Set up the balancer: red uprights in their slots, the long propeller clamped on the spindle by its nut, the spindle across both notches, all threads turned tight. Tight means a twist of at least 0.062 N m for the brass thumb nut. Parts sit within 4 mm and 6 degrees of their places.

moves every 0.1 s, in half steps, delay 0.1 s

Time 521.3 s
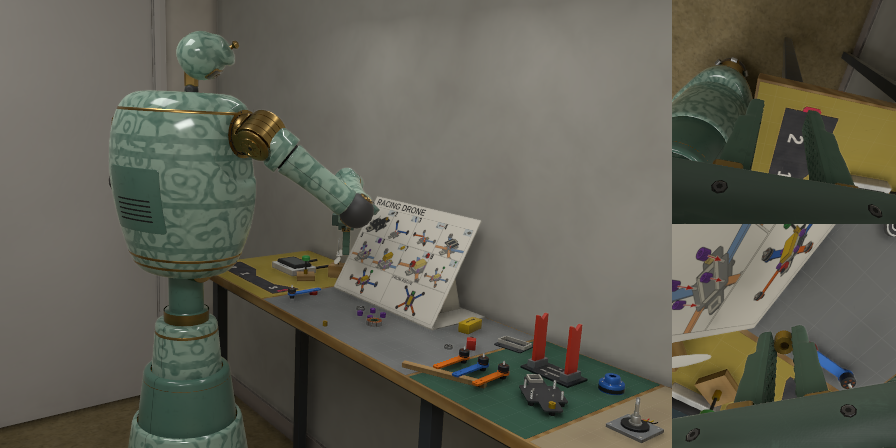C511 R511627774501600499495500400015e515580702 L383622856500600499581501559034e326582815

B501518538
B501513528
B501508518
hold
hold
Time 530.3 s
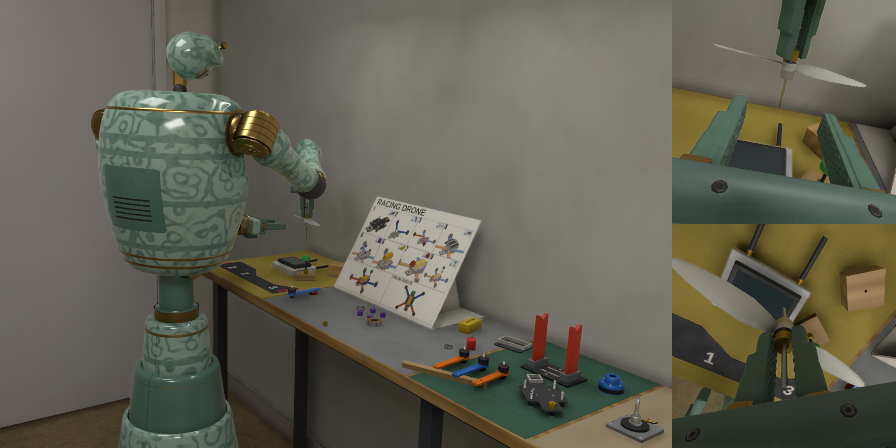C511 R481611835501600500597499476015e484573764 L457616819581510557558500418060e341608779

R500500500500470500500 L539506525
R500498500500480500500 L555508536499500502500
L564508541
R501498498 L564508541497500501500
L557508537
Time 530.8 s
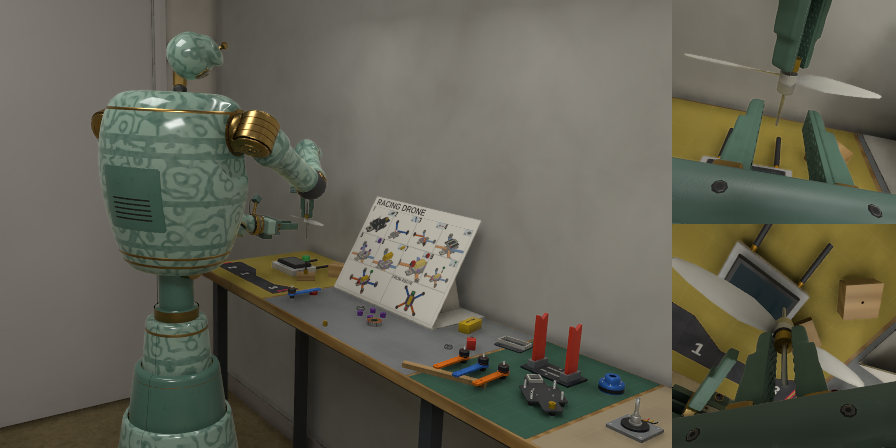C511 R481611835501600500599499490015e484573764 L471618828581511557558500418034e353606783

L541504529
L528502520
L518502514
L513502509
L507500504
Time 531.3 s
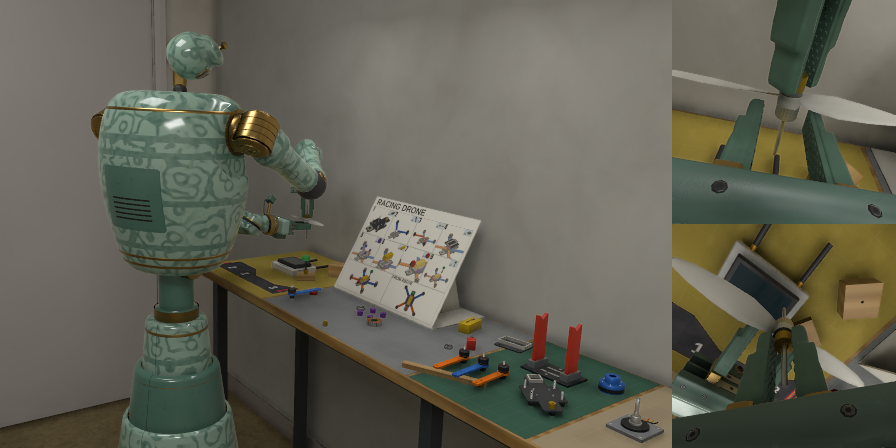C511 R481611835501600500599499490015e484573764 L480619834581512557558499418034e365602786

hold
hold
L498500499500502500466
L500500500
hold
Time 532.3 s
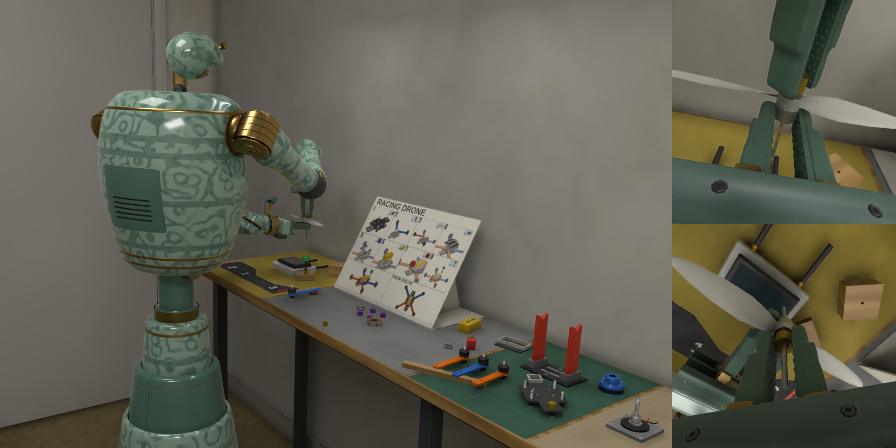C511 R481611835501600500599499486015e484573764 L481619834582512556557499418016e366601787

R501500498500604500500e496504500
R499500497500602500500
R498500499500602500500
R498500499500604500500
R500500500500604500500
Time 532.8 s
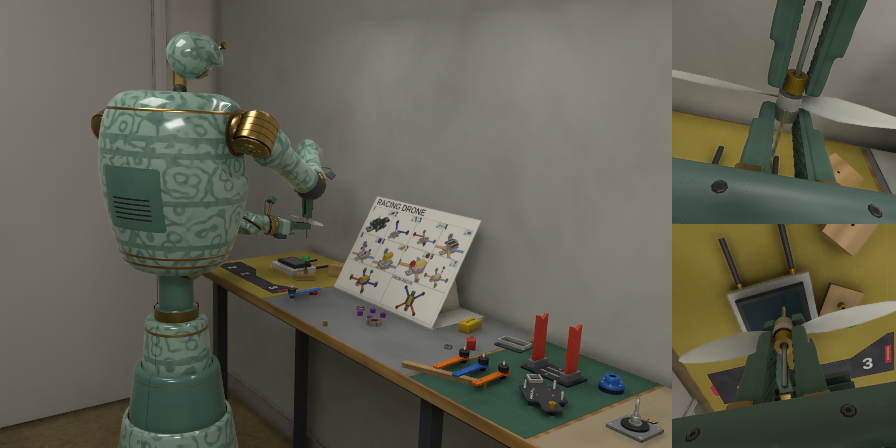C511 R481611835500600501544500410015e484573764 L481619834582512556557499418016e366601787

R498500499498604499500e493502501
R498498499498604499500
R498500499500606500500
R498500499500604500500
R498500499500604500500
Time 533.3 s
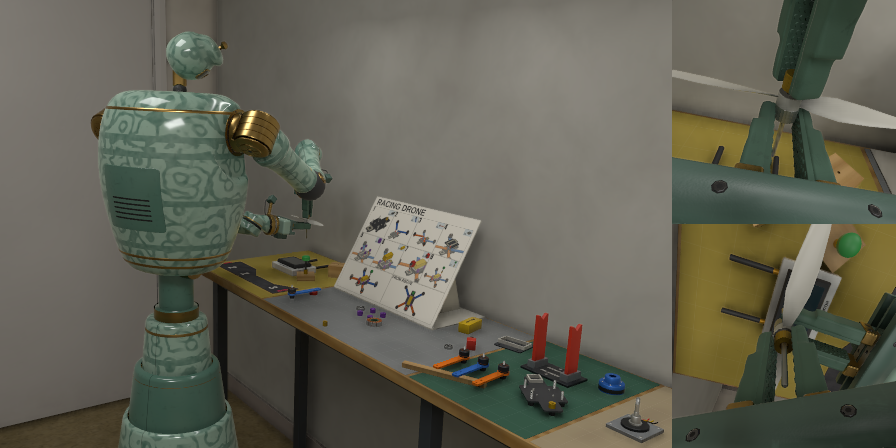C511 R481611835501600501449501414015e483574764 L481619835582512557557499418016e366601787

R498500499500604500500e492504502
R498500499500604500500
R498500499500604500500
R500500500500604500500
R500500500500604500500
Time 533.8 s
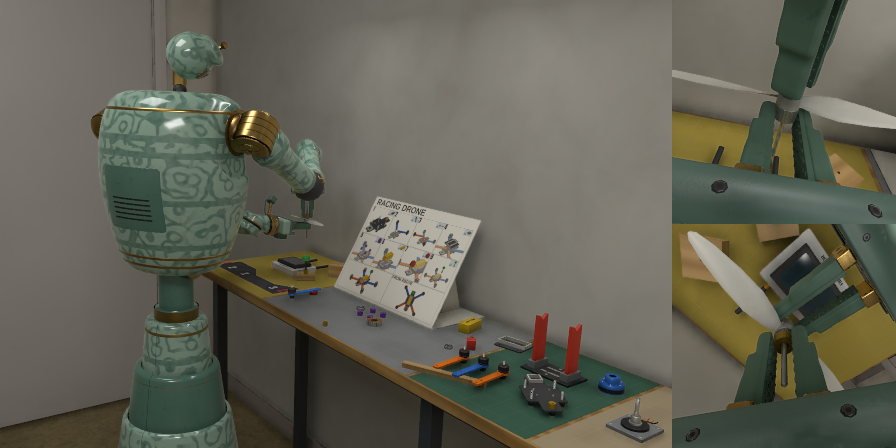C511 R481611835501600500400501497015e483574765 L481619835582512557557498418016e366601787

R500500500500604500500
R498500499500604500500e491506500
R498500499500604500500
R500500500500602500500
R500498500500602500500
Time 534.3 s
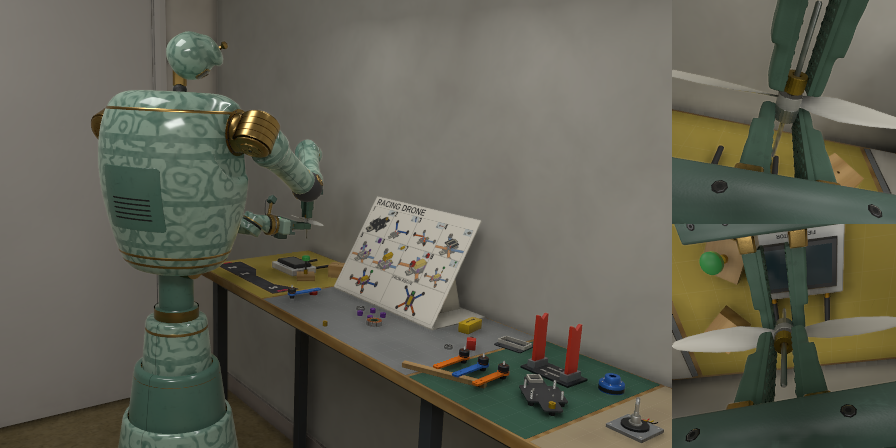C511 R481611835500600500443500582015e481575765 L481619835582512556557498418016e366601787

R500500500500604500500
R498500499498596499500
R498498499498560499500
hold
hold
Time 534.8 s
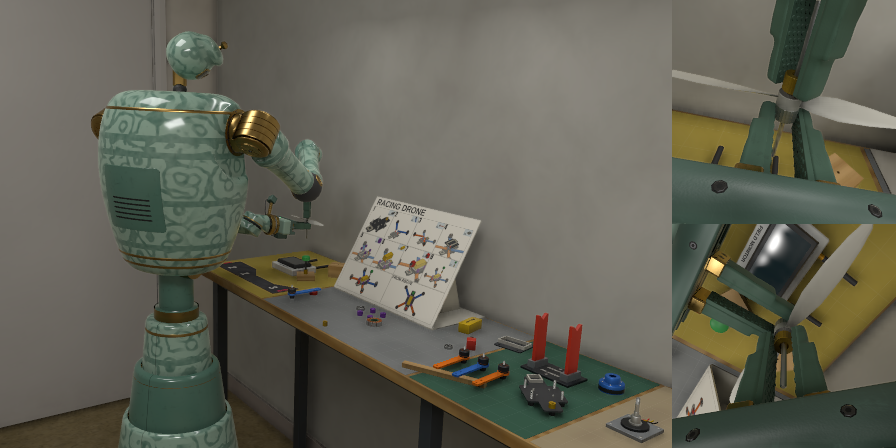C511 R481611835501600500515500599015e481575765 L481619834582512556557498418016e366601787

R501500498500500500500
hold
hold
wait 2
L498496499
hold
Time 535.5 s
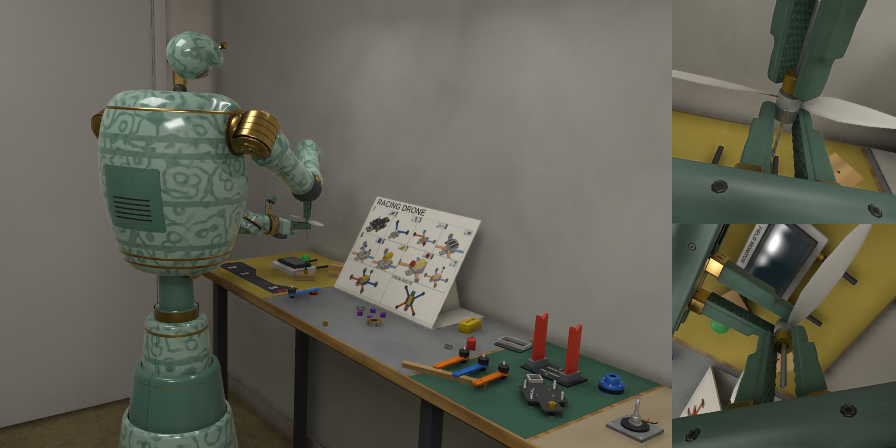C511 R481611835500600500515499599015e481575765 L481619834582512556557499418016e367601787

hold
hold
R500500500500500500510
hold
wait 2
R498498499500476500500
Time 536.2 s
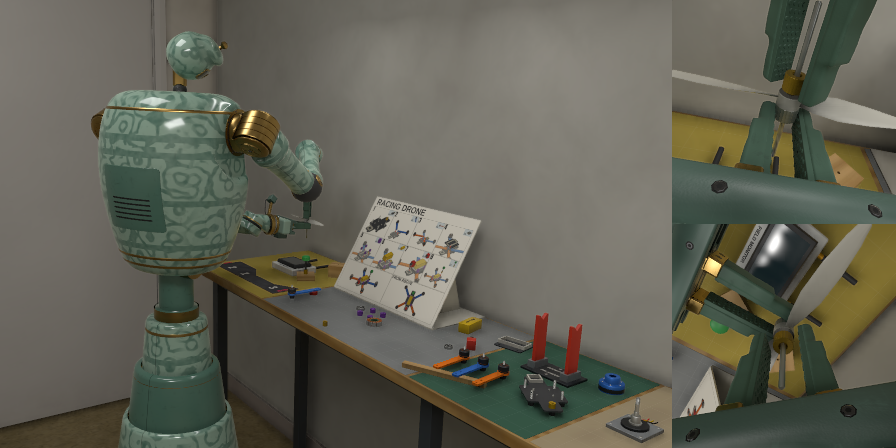C511 R481611835500600500515500599025e481575765 L481619834582512556557499418016e366601787

R498498499500432500500
R501500498501402498500
R501500498501394498500
R498500499500394500500
R500498500500394500500e496500503
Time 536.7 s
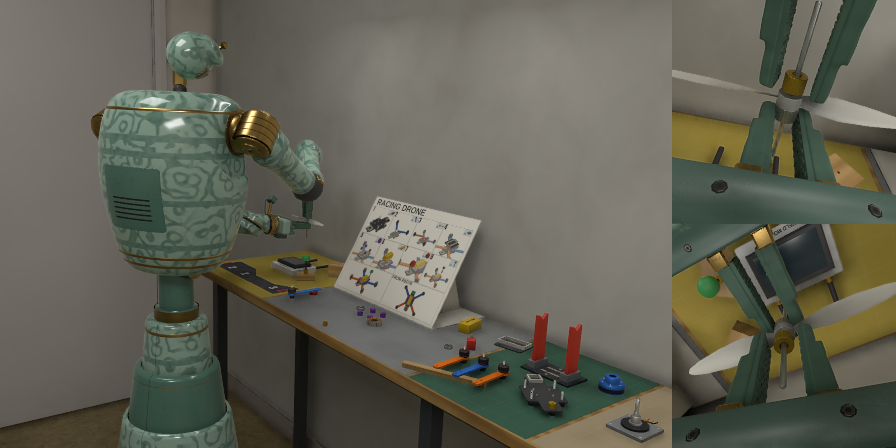C511 R481612835501600501453500588025e482575764 L481619834582512556557499418016e366601787

R501498498498394499500
R498500499498392499500
R500500500500392500500
R501498498500394500500
R501498498500392500500
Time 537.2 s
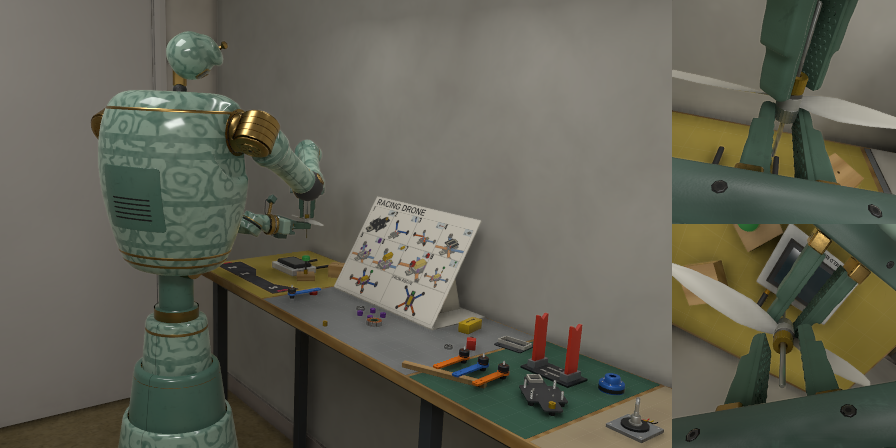C511 R481612835501600500400501506025e482574765 L481619834582512556557499418016e366601787

R498500499500394500500
R498500499500394500500
R498498499500394500500
R500498500500392500500
R500500500500394500500
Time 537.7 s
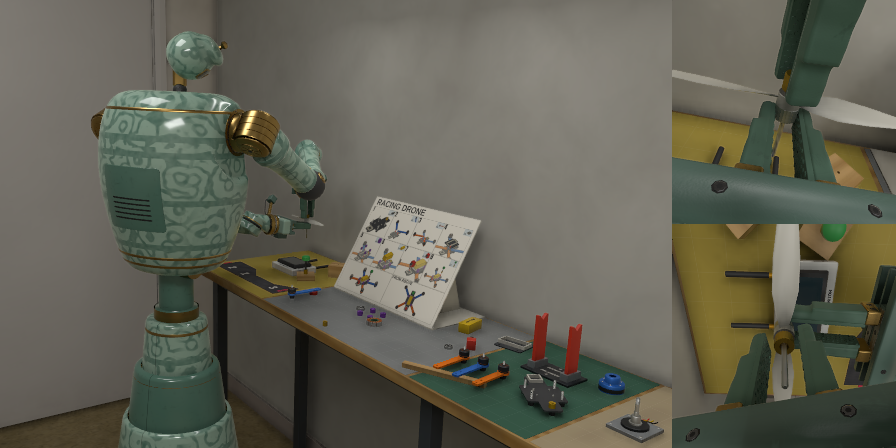C511 R481611835501600500443500418025e483573764 L481619834582512556557499418016e366601787

R498500499500394500500
R500498500500394500500
R500498500500392500500
R500498500500392500500e496504498
R499498497502394501500
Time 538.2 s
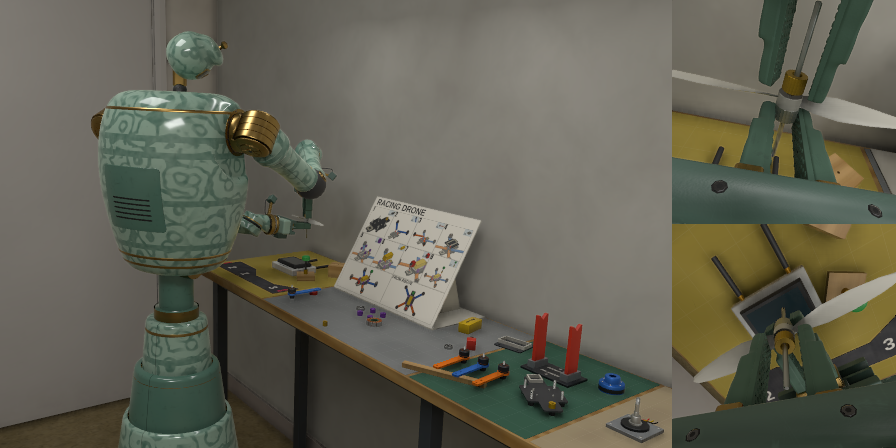C511 R481611835501600500540500408025e484573765 L481619834582512556557499418016e366601787

R498500499502394501500
R500500500500392500500
R500498500501394498500
R500498500500394500500
R499500497500394500500
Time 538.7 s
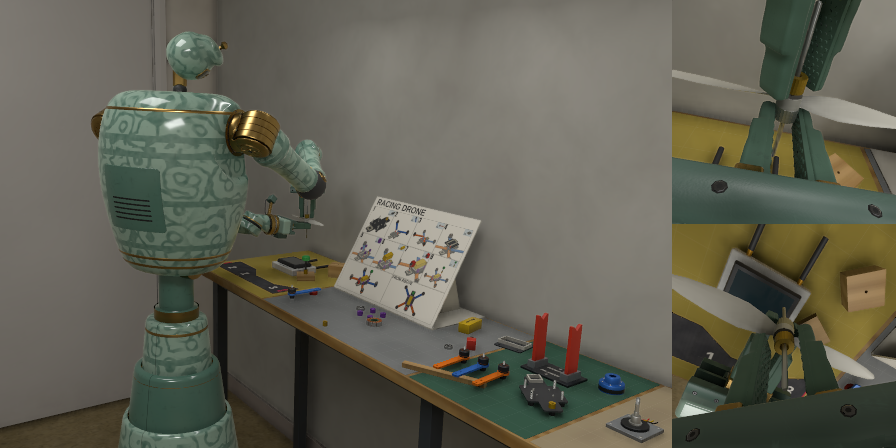C511 R481611835501600501599499486025e484573764 L481619834582512556557499418016e366601787

R498500499500418500500
R500500500500462500500
R500498500
hold
R499500497500500500486
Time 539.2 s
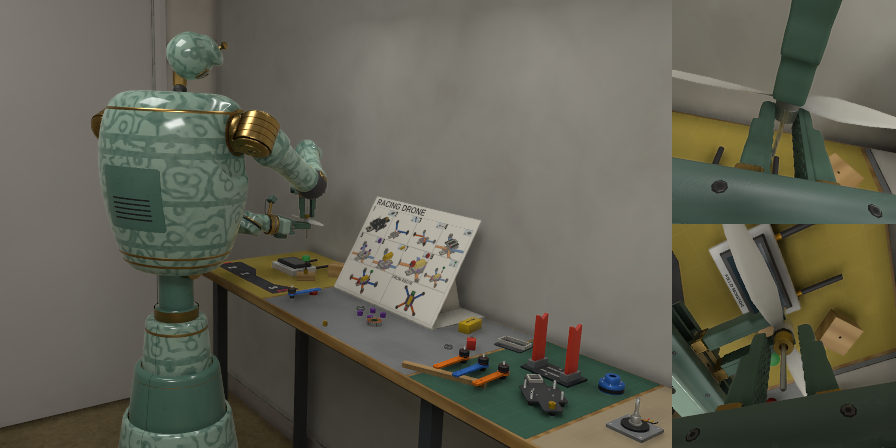C511 R481611835501600500590499543025e485573764 L481619834582512556557499418016e366601787

hold
hold
hold
R500498500500524500500
R500498500500566500495
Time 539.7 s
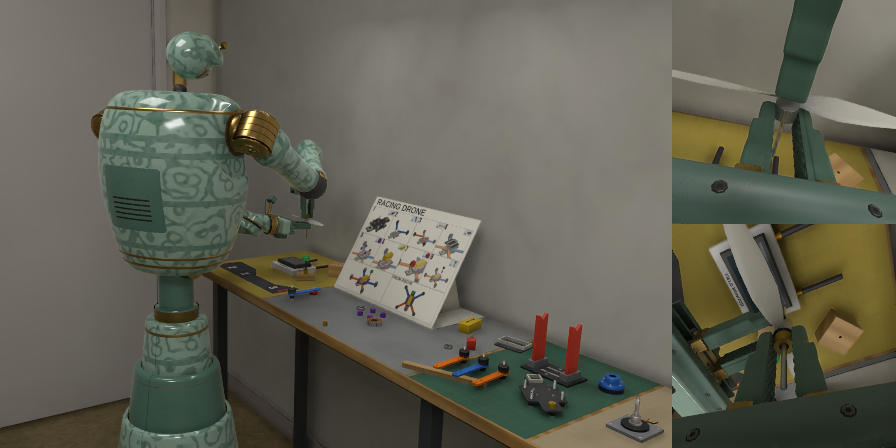C511 R481612835501600500590499543015e485573764 L481619834582512556557499418016e366601787

R500498500500594500500e493504501
R498500499500602500500
R498500499500602500500
R500498500501602498500
R500498500501602498500
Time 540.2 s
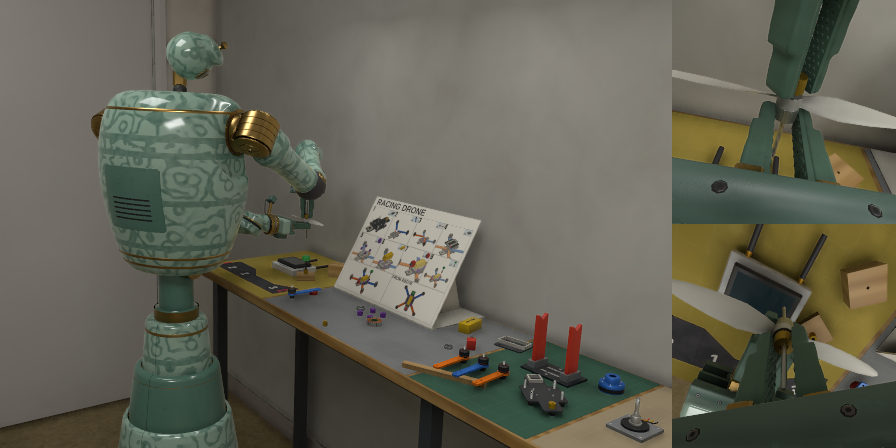C511 R481612835500600500593500463015e484573764 L481619834582512556557499418016e366601787

R500498500500602500500
R500500500500602500500
R500500500498604499500e495500502
R501498498498604499500
R499498497498604499500
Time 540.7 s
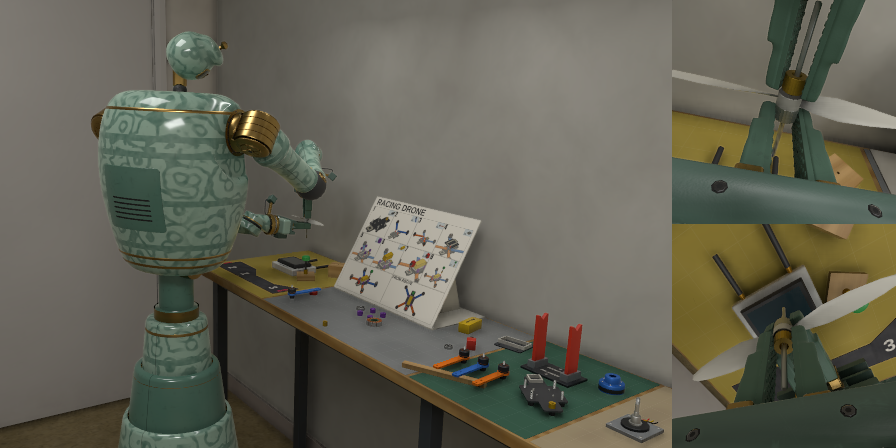C511 R481612835500600501522501402015e484573764 L481619835582512556557498418016e366601787

R498500499498604499500
R500500500500602500500e492502502
R500498500500604500500
R498498499498602499500
R498500499498602499500
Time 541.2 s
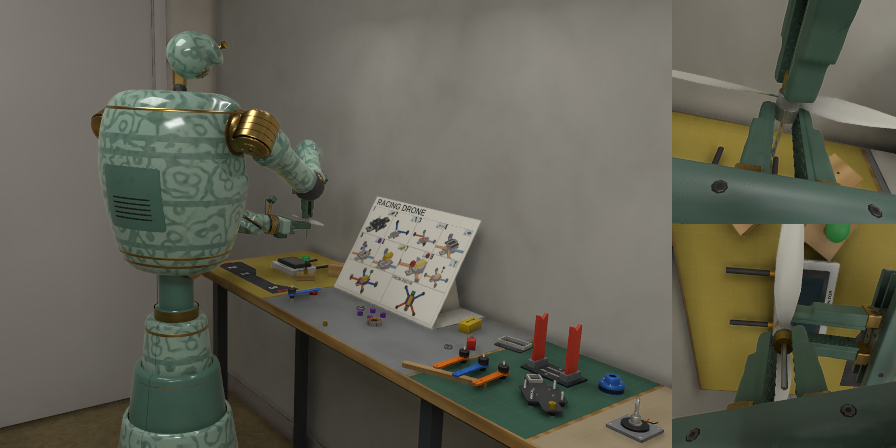C511 R481611835501600501430501428015e483574764 L481619835582512556557499418016e367601787

R498498499500602500500
R500498500500604500500
R501500498500604500500
R500498500500602500500e493506501
R498498499500602500500
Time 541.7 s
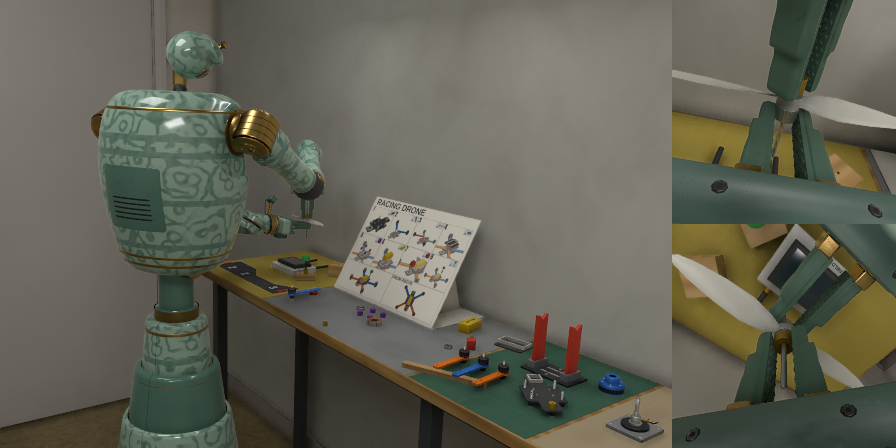C511 R481612835501600500402501518015e483574765 L481619834582512556557499418016e366601787

R498500499500604500500
R500498500500602500500
R501498498500602500500
R500498500500602500500
R498500499498578499500
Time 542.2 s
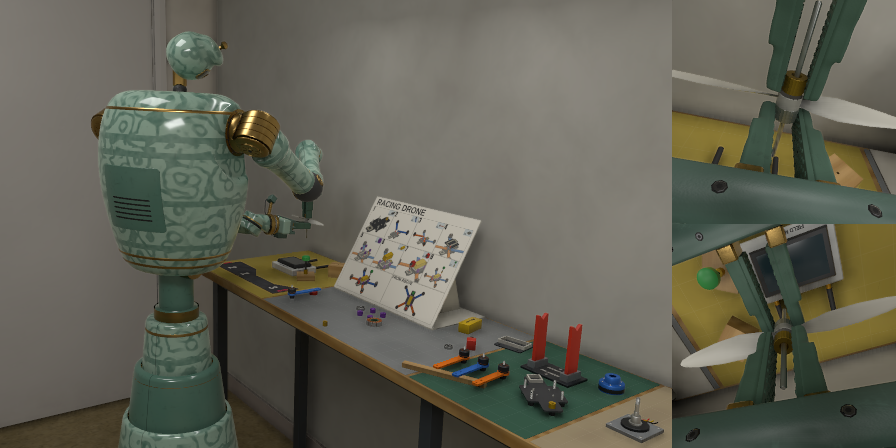C511 R481612835500600501460500592015e481575765 L481619834582512556557499418016e366601787

R498498499498538499500
hold
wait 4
L501500498
hold
hold
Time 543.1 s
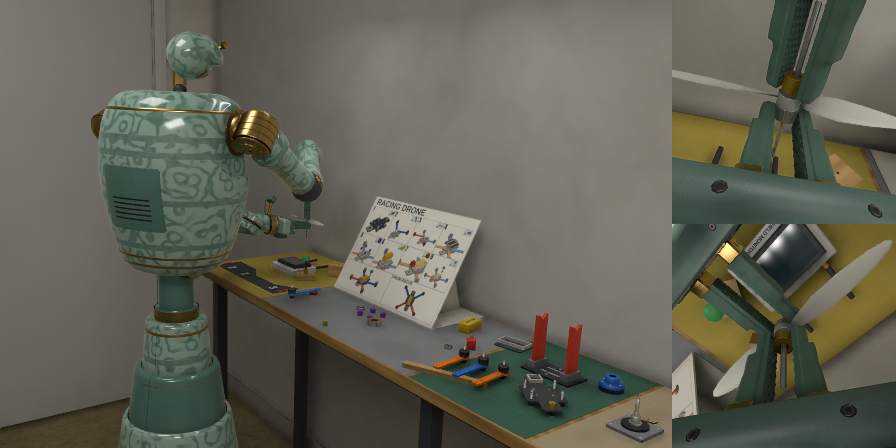C511 R481612835500600500495500600015e481575765 L481619834582512557557498418016e366601787

R498498499500500500510
hold
hold
hold
R500498500500494500500
R500498500500458500500
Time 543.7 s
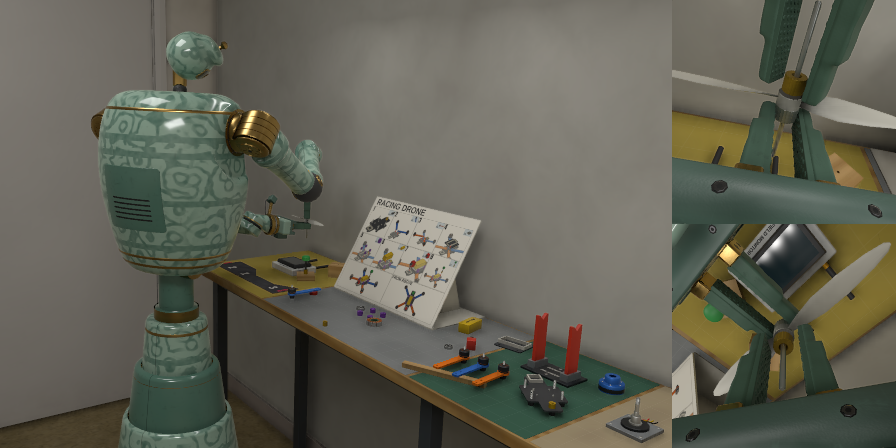C511 R481612835500600500495500600025e481575765 L481619834582512556557499418016e366601787

R498500499501418498500e497500501
R499500497501400498500
R499498497500398500500
R500498500498398499500
R500500500498398499500
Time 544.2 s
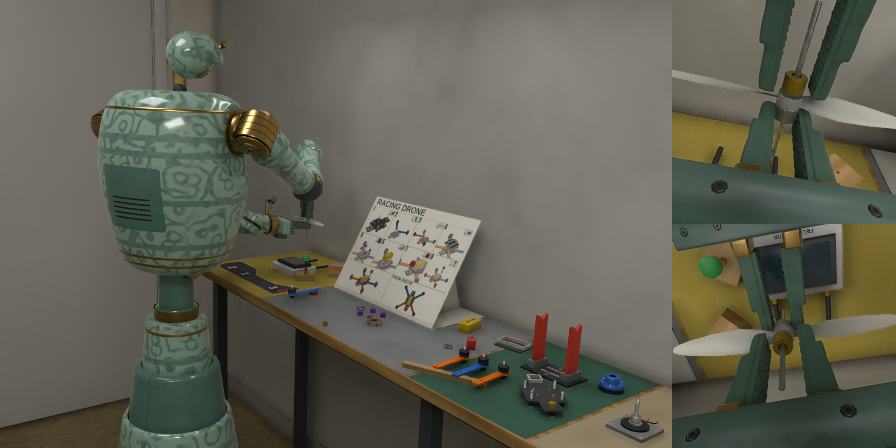C511 R480611835500600501431500572025e482575764 L481619834582512556557499418016e367601787

R500500500500398500500
R501500498500398500500
R501498498500398500500
R498498499500396500500
R498500499500396500500e497504501
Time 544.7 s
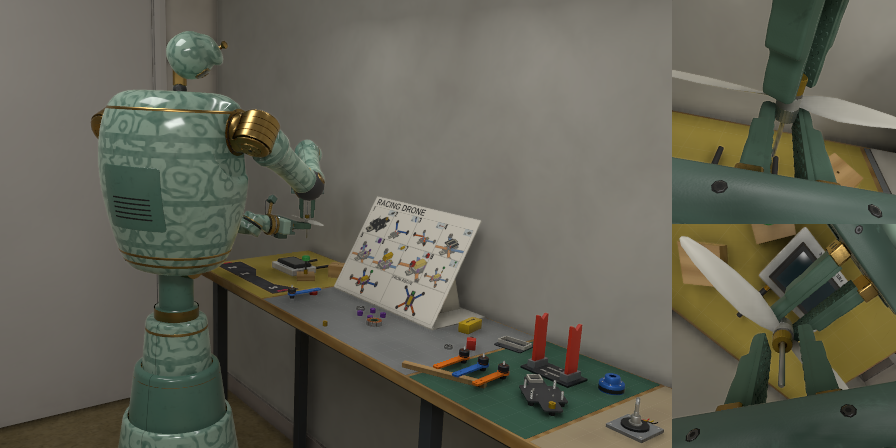C511 R481611835501600500401501483025e483573764 L481619834582512556557499418016e367601787

R500500500500398500500
R498500499500398500500
R501498498500398500500
R500498500500396500500
R500498500500398500500
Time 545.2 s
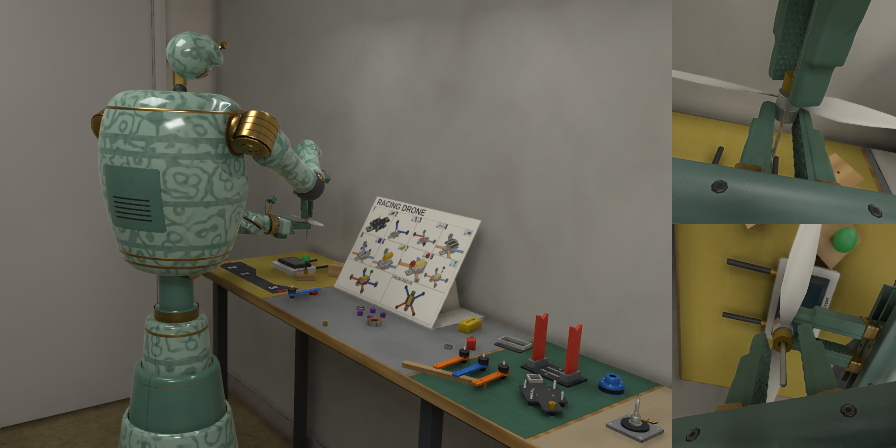C511 R481611835501600500460500409025e483574764 L481619834582512556557499418016e366601787

R498500499500398500500
R498500499500398500500
R500498500501398498500
R501498498502398501500
R501498498500398500500
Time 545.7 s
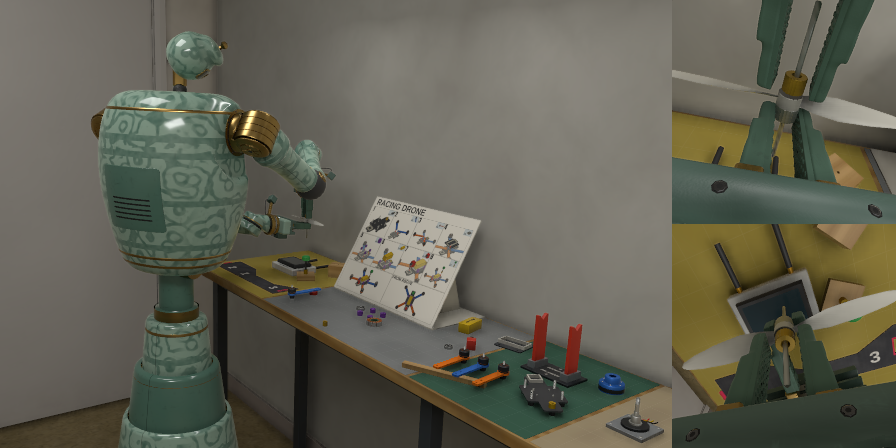C511 R480611835501600500554500416025e484573764 L481619834582512556557499418016e366601787

R500500500500396500500
R498500499500398500500
R498498499500398500500e496504500
R500498500500398500500
R500500500500404500500
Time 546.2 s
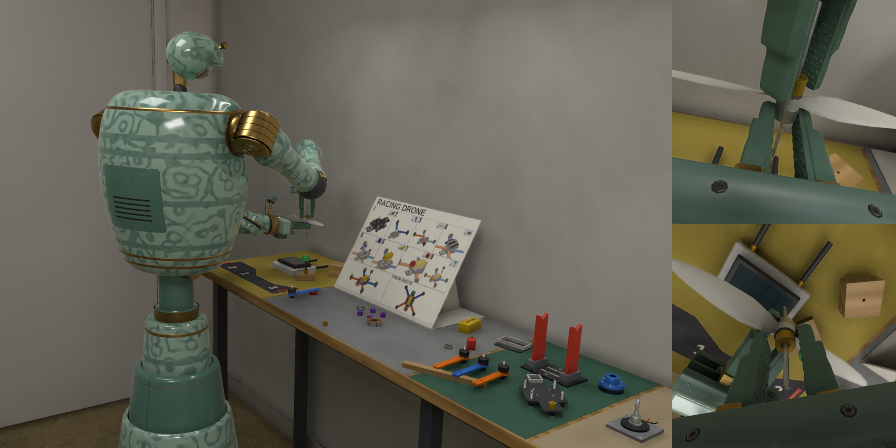C511 R481611835501600500600499497025e484573764 L481619834582512556557499418016e366601787

R501500498500440500500
hold
R498498499
R498498499500500500486
hold
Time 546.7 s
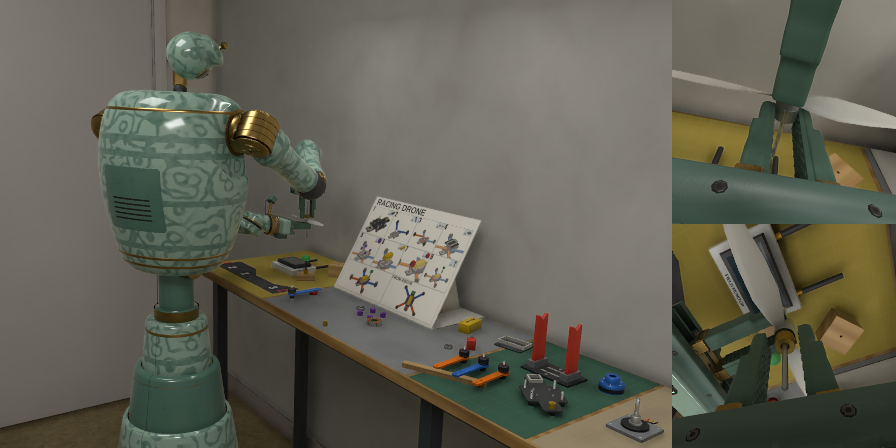C511 R481611835501600500591499542025e484573764 L481619834582512556557499418016e366601787

hold
hold
R498500499500508500500
R498500499500544500495
R498500499500582500500
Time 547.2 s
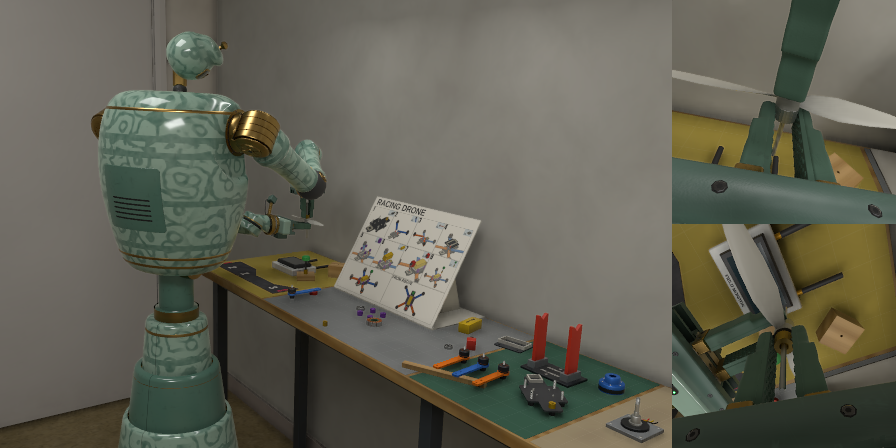C511 R481611835501600500592499540015e484573764 L481619834582512556557499418016e366601787

R500498500500600500500
R500498500500602500500e496502500
R498500499500602500500
R498500499500604500500
R498500499500602500500
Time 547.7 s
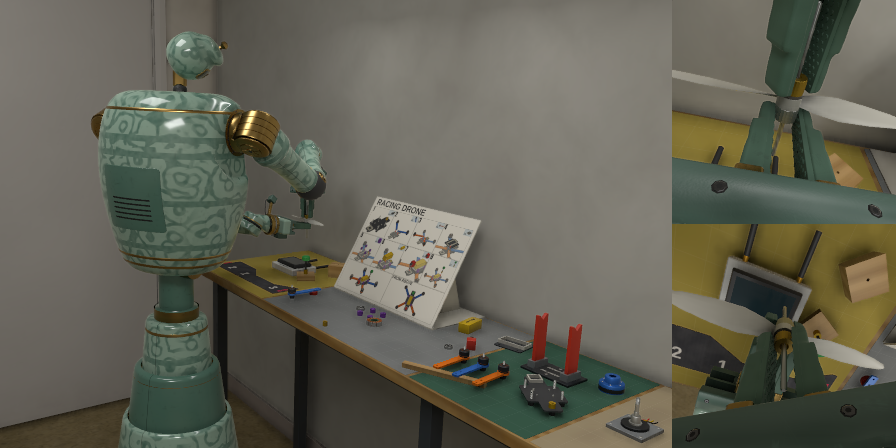C511 R481611835501600500589500454015e484573764 L481619834582512557557499418016e366601787

R498500499500602500500
R498500499500604500500e495502502
R498498499500604500500
R498498499498602499500
R498500499497602501500 L501500498502500501500
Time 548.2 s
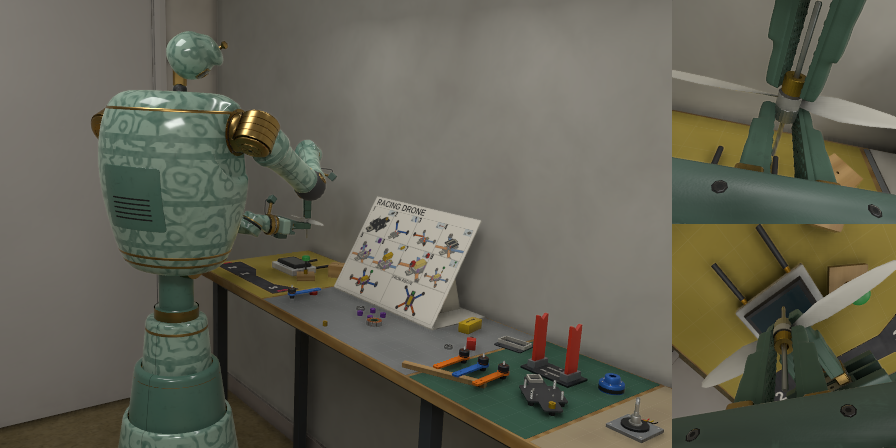C511 R481611835501600501511501401015e484574764 L481619834582512557557498418016e366601787

R498500499499602502500
R498500499500604500500e492504502
R498498499498604499500
R497498501497602501500
R497498501499602502500
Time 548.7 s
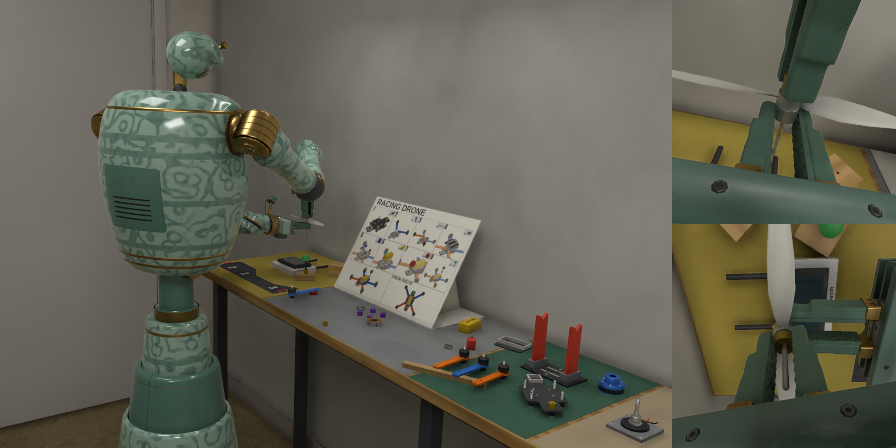C511 R481612835501600501423502436015e483574764 L481619834581512557557498418016e367601787

R498498499501604503500
R498498499500604500500
R498498499500604500500e492504502
R497498501500602500500
R497500501500602500500
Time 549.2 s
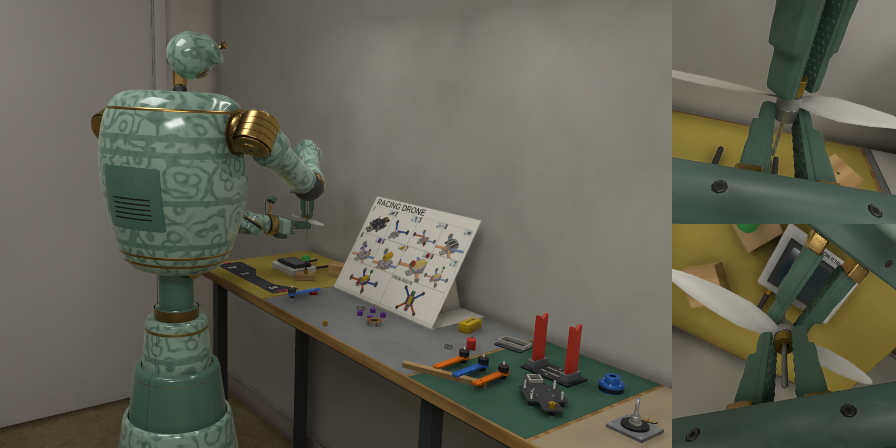C511 R481611835501600500404501528015e482574764 L481619834581512557557498418016e367601787

R500498500502604501500
R500498500502604501500
R500498500500602500500
R498500499500594500500
R498500499500560500500
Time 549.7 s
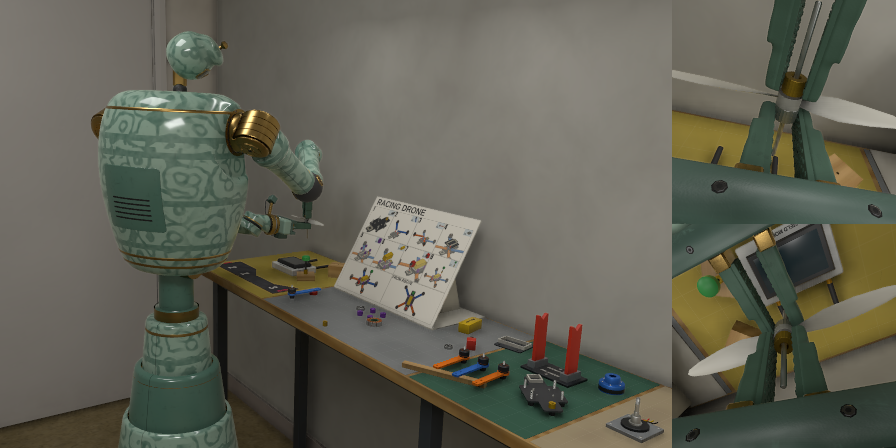C511 R481612835501600501470500595015e481575764 L481619834582512557557498418016e367601787

hold
R500498500
R500498500498500499500
hold
hold
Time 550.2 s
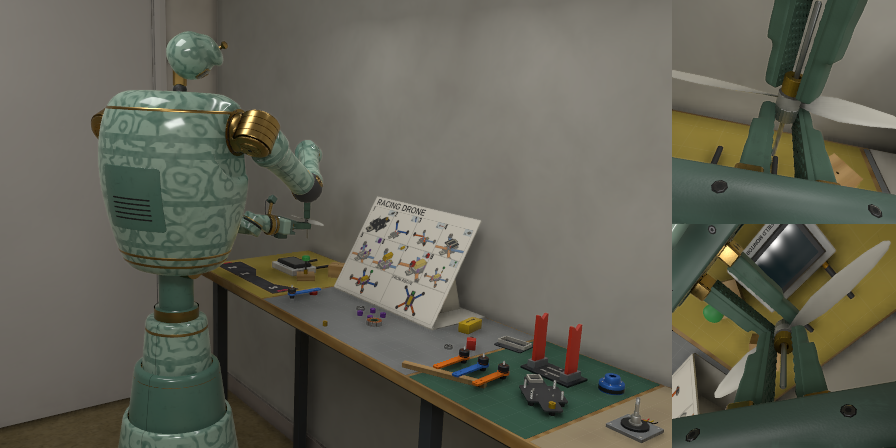C511 R481612835500600501496499600015e481575764 L481619834582512557557498418016e367601787

R498498499500500500510
R498498499500500500509
hold
R500500500
R500500500498492499500
